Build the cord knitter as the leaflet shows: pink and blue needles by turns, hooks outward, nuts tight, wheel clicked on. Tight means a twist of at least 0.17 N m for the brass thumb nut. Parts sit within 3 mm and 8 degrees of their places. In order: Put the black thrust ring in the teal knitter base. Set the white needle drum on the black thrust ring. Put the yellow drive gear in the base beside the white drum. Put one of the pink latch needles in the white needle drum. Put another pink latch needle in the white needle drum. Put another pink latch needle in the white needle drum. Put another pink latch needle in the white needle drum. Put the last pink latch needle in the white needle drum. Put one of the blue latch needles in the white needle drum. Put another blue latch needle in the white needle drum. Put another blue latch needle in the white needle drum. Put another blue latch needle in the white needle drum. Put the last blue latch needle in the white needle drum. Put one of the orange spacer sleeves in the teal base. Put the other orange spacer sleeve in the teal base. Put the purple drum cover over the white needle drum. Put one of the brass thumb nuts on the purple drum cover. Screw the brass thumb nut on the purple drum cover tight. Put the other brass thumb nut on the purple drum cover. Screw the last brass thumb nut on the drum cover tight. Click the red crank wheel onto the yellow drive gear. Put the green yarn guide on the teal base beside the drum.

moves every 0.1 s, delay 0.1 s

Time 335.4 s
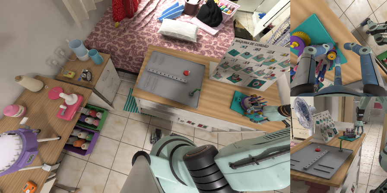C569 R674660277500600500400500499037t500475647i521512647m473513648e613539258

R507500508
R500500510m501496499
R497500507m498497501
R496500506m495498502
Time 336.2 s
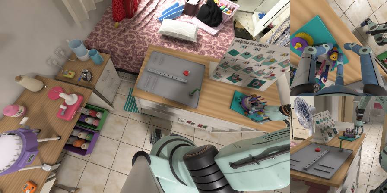C569 R676660279500600500400500499028t500475647i521512647m489513644e614540259

R502501509m481497505
R499501511m479496505
R496501510m476496505
R493502499m474496506
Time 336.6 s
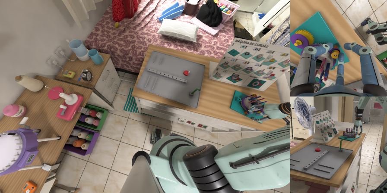C569 R675660282500600500400500499029t500475647i521512647m490514643e614540260

R493502488m473497506
R496501488m483497502
R498500494m505501499
Rm513502498
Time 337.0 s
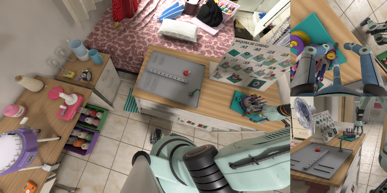C569 R673660278500600500400500499042t500475647i521512647m464510649e612538258

Rm514502498
R500500502
R500500509
R501500516
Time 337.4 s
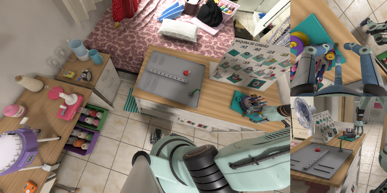C569 R673660278500600500400500499034t500475647i521512647m477512647e612538259

R504498517500501500500
R508497513500500500500t500501500m501500500
R507499507501494500500
R503501503501488500500
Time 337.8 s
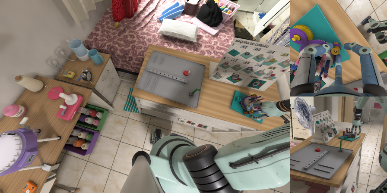C569 R674659285500600500400500500033t500475647i521512647m478512647e613540261

R501501501500491500500
hold
hold
Rt500505500i496497500m505497500
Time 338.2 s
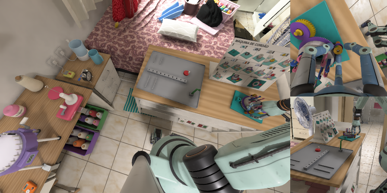C569 R675660286500600500401500488033t500476647i521512647m479512647e613541261

hold
R500500501t500505500i495497500m505497500
Rt500505500i495497500m501499499
Rt500501500i495497500
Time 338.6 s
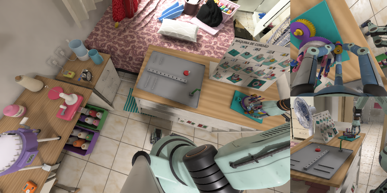C569 R675660286500600500401500488023t500481647i516509647m483510648e613541262

Rt500502499i499499499m502498499
Rt500512494i487492492m516490492
Rt500520490i478487485m526485485
Rt500523488i474486482m528483481
R500500500500505500500
R500500500500510500500
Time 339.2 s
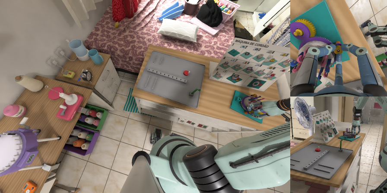C569 R675660286500600500401500488018t500483646i514507646m485510646e613541262

R500500500500512500500t500521488i475488483
R500500500500512500500m525481481
R500499500500512500500
R500499500500512500500t500523486i470488479m527477478
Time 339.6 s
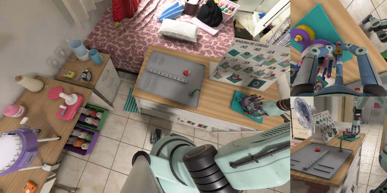C569 R675660286500600500400500504018t500484646i515505646m486512646e613541262

R500499500500513500500t500526484i467488476m529475475
R500499500500512500500t500528482i464487472m531472471
R500499500500507500500
Ri464488472
